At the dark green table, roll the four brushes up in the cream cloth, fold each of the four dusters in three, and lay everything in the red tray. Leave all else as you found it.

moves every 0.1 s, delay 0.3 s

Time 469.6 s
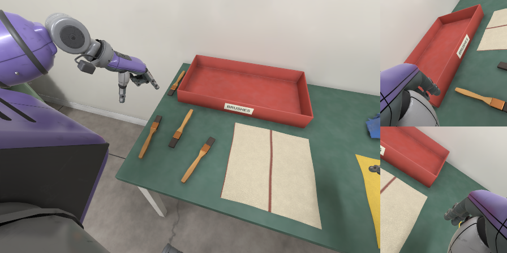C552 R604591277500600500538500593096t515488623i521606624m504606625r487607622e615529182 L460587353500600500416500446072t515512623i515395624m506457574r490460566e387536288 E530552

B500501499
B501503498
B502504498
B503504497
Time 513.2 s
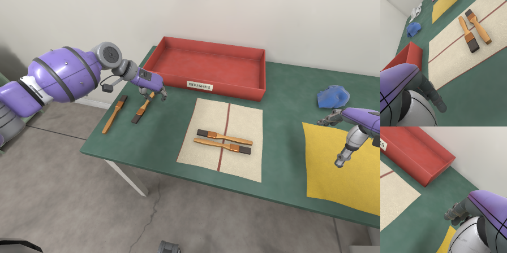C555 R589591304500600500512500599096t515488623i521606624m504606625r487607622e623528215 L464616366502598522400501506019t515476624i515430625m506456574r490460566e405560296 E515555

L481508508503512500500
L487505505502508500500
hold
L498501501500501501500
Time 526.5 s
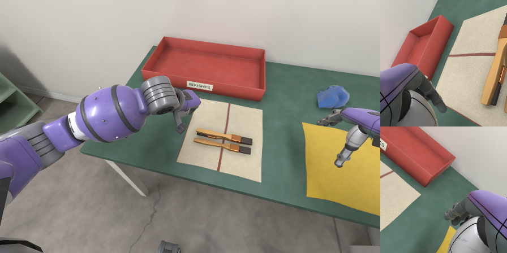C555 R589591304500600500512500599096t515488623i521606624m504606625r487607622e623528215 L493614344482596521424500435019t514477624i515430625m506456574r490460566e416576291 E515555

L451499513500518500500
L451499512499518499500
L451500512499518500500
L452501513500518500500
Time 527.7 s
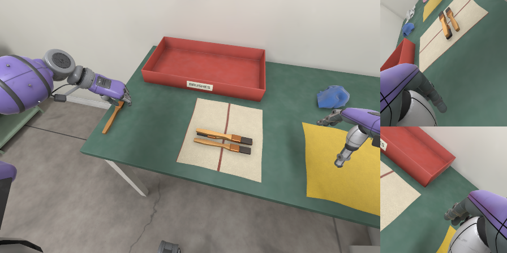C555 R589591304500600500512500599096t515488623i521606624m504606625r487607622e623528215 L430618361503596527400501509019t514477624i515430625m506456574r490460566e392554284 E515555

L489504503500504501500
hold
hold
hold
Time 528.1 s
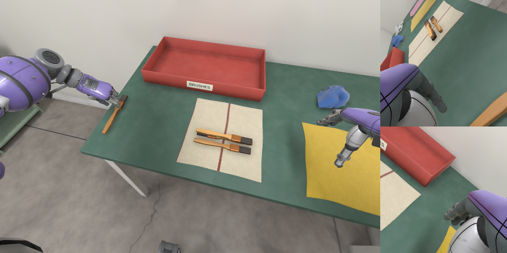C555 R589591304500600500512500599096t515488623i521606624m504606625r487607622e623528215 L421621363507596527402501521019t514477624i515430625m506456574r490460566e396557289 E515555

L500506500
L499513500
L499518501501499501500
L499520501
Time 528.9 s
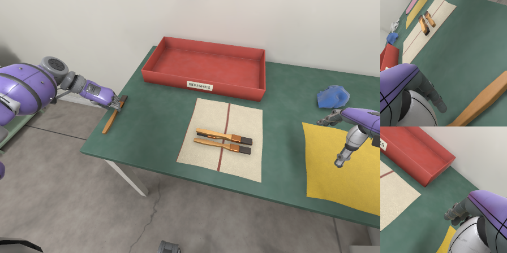C555 R589591304500600500512500599096t515488623i521606624m504606625r487607622e623528215 L420629363505596527402500520019t514477624i515430625m506456574r490460566e399560289 E515555

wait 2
L500500500
L500501500
L500502500
L500503500
L500503500
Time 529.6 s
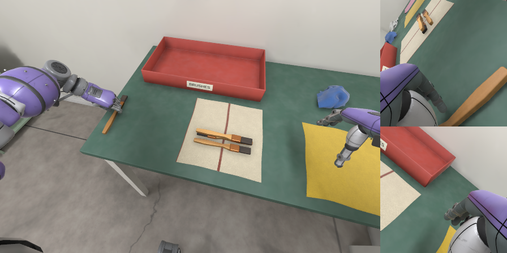C555 R589591304500600500512500599096t515488623i521606624m504606625r487607622e623528215 L420631363505596528402499520019t514477624i515430625m506456574r490460566e400561290 E515555

L500503500
L500503500
L500503500
L500502500
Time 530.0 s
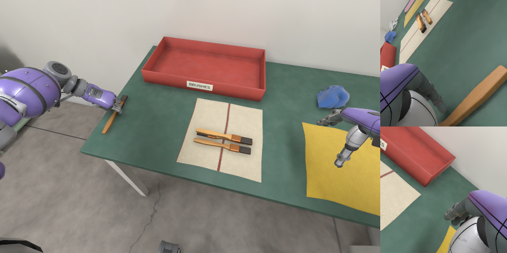C555 R589591304500600500512500599096t515488623i521606624m504606625r487607622e623528215 L420632363505596527402499520019t514477624i515430625m506456574r490460566e401562290 E515555

L500500500
hold
Li499500500
hold
hold
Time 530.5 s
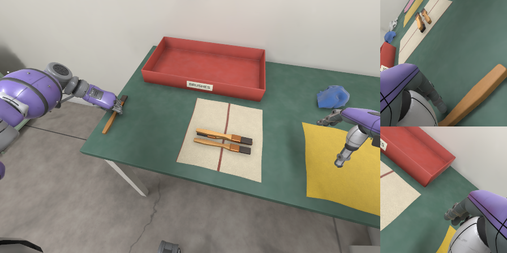C555 R589591304500600500512500599096t515488623i521606624m504606625r487607622e623528215 L421633363505596527402499520019t514477624i515430625m506457574r490460566e401562291 E515555

hold
Lt500499500
L499499500499500500500t500495500i500505500
hold
Lt500496500i500505500
Lt500496500i500505500
Lt500496500i500505500
Lt500496500i500505500
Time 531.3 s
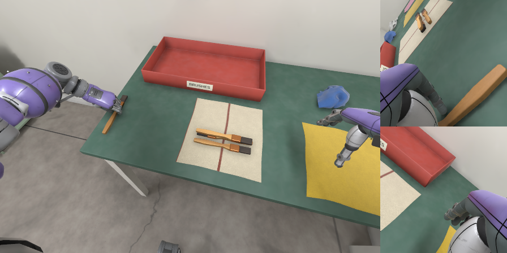C555 R589591304500600500512500599096t515488623i521606624m504606625r487607622e623528215 L420633363505596527402500520013t515473624i515434625m506457574r490460566e402562291 E515555

Lt501496500i501505500
Lt501496499i501505499
Lt501489497i502512496m500500497r500500497
Lt502482493i503518492
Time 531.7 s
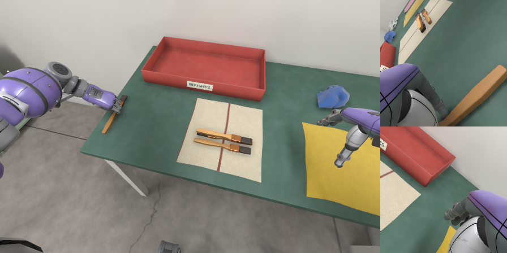C555 R589591304500600500512500599096t515488623i521606624m504606625r487607622e623528215 L420633363505596527402500520007t515470624i515438626m506457574r490460566e402562291 E515555

Lt502481493i503518492m501500497r500500497
Lt502479493i503519493m501500497r500500497
Lm500500497r500500497
L501498500m500500497r500500497
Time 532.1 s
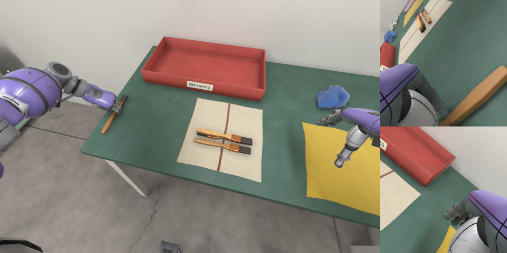C555 R589591304500600500512500599096t515488623i521606624m504606625r487607622e623528215 L420633363505596527402500520005t515469624i516440625m506456572r490460563e402562291 E515555

L501488500m500500497r500500497
L502478499501498499500
L506472496501492499500t502481493m500500497r500499498
L514474492500487500500
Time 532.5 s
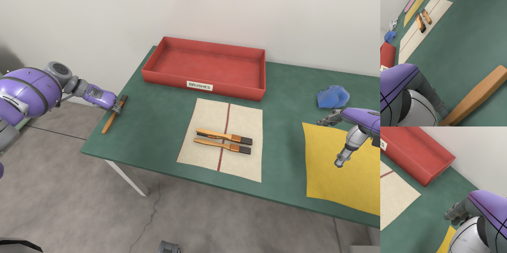C555 R589591304500600500512500599096t515488623i521606624m504606625r487607622e623528215 L421632363505596527402500520005t515468624i515440625m507456568r490460560e401562291 E515555

L526479488500484500500m500500497r500499498
L537485484500482500500
L545489482500482499500
L549491481500483499500m500499499r500498499
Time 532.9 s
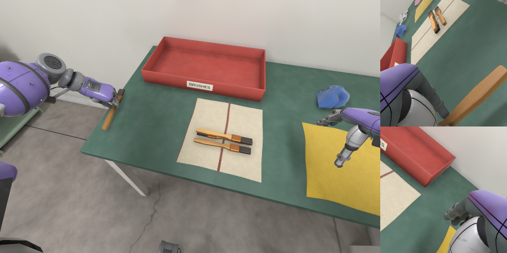C555 R589591304500600500512500599096t515488623i521606624m504606625r487607622e623528215 L426621361500596528400499504005t515468624i515440626m507456564r490458557e391555282 E515555

L550493480500484499500
L552494480500484499500
L552495480500485499500
L552496481500485498500
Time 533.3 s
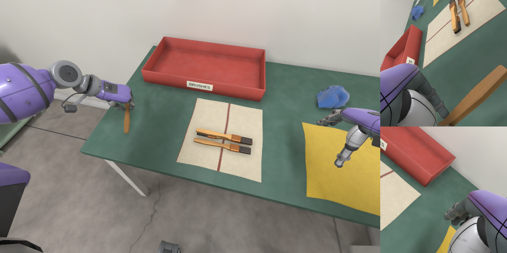C555 R589591304500600500512500599096t515488623i521606624m504606625r487607622e623528215 L445617353493596527402499479005t515468624i515440626m507455563r490457555e386551277 E515555

L551497482500484499500
L551498483500483499500e525533512
L550499484500482500500
L551500484500481500500
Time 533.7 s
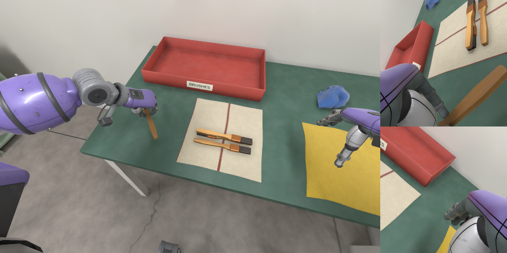C555 R589591304500600500512500599096t515488623i521606624m504606625r487607622e623528215 L464615345489596526408500461005t515468624i515440626m507455562r490456555e389555279 E515555

L551500485500481500500
L552501484500482499500
L551502484501483500500
L551504484500482500500
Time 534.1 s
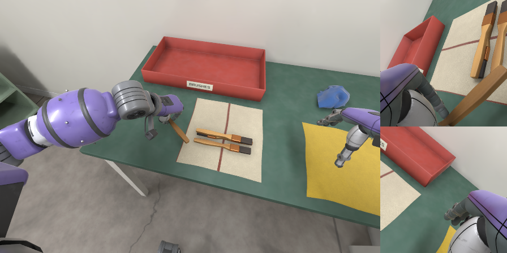C555 R589591304500600500512500599096t515488623i521606624m504606625r487607622e623528215 L485615338483596522421500439005t515468624i515440626m507455562r490456555e402570284 E515555

L551506484500482500500
L548507485500482500500e564517500
L545508486500481501500
L540509488500481501500
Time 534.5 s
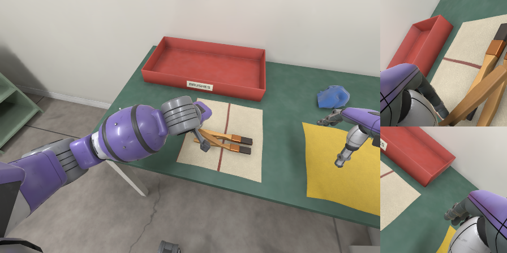C555 R589591304500600500513500599096t515488623i521606624m504606625r487607622e623528215 L506616331479596517439501420005t515468624i515440626m507455562r490456555e427586287 E515555

L531513490500484500500
L522515493501486500500
L513518495501490500500
L506517497500495500500
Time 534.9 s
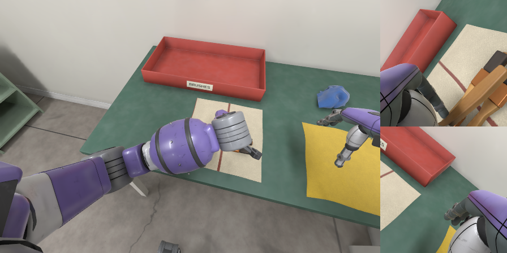C555 R588591304500600500513500599096t515488623i521606624m504606625r487607622e623528215 L525621325474596510465500406005t515468624i515440626m507455562r490456555e456593284 E515555

L502511499500498499500
hold
L500500500500500500500
hold
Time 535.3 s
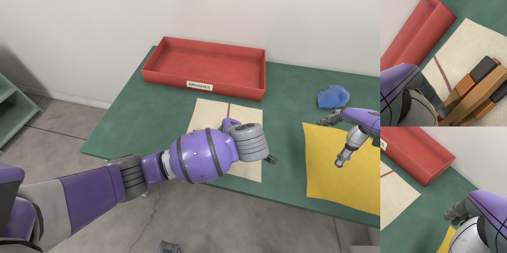C555 R589591304500600500512500599096t515488623i521606624m504606625r487607622e623528215 L529627324473596507475500403005t515468624i515440626m507455562r490456555e462594281 E515555

L500500501
L500502501
L500503502
L500504502499499501500
L500503502
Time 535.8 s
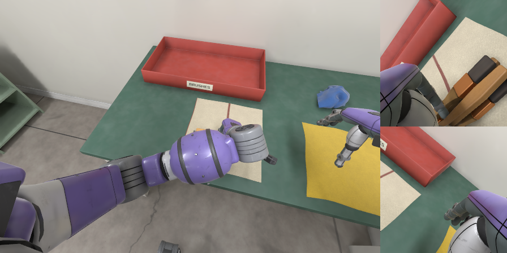C555 R589591304500600500512500599096t515488623i521606624m504606625r487607622e623528215 L529627324474596507475500403005t515468624i515440626m507455562r490456555e462594281 E515555

hold
hold
L500500500
hold
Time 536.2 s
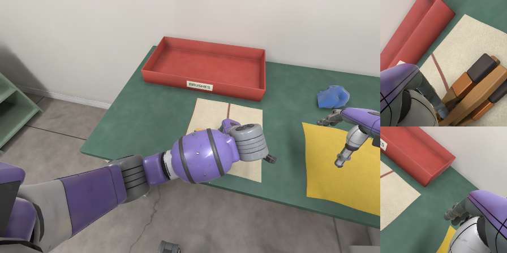C555 R589591304500600500512500599096t515488623i521606624m504606625r487607622e623528215 L529629325473596506476499403005t515468624i515440626m507455562r490456555e463594281 E515555

hold
L500501500t502481494i504521492
hold
L500501500
L500501500
L500502500
hold
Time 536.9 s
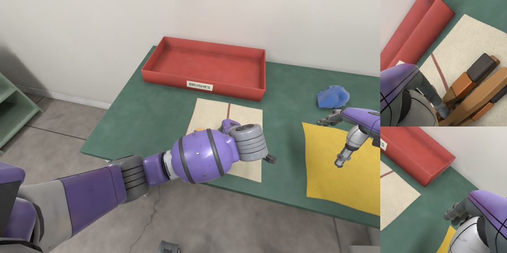C555 R589591304500600500512500599096t515488623i521606624m504606625r487607622e623528215 L529629325473596506476499403006t514468624i518440626m507455562r490456555e463594281 E515555

L500502500t504480493i501519492
L500500500
hold
hold
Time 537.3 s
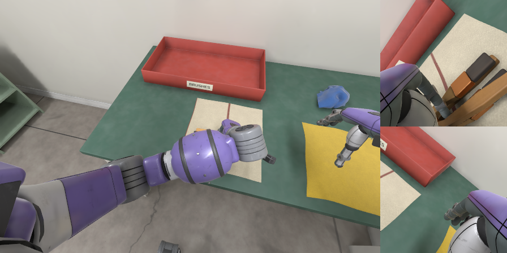C555 R589591304500600500512500599096t515488623i521606624m504606625r487607622e623528215 L529629325473596506476500403006t514468624i518440626m507455562r490456555e463594281 E515555

hold
hold
hold
Lt502489497i502511497
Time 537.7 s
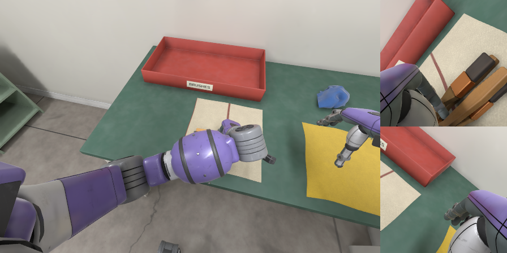C555 R589591304500600500512500599096t515488623i521606624m504606625r487607622e623528215 L529629325473596506476499403006t515468624i516440625m507455562r490456555e463594281 E515555

Lt500499500i500501500
Lt500501500i500499500
Lt500502500i500499500
Li500499499
Lt500502500i500498500
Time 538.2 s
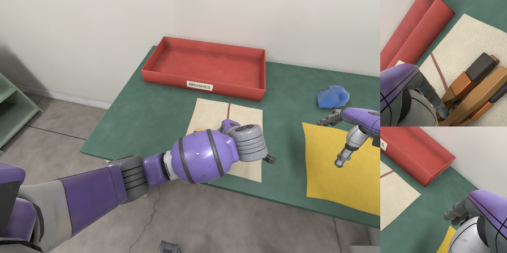C555 R589591304500600500512500599096t515488623i521606624m504606625r487607622e623528215 L529629325473596506476499403008t515470625i516439626m507455562r490456555e463594281 E515555

hold
Lt500501500m500500501r500501501
Lt500499500i499499500m500501505r500502505
Lm500501504
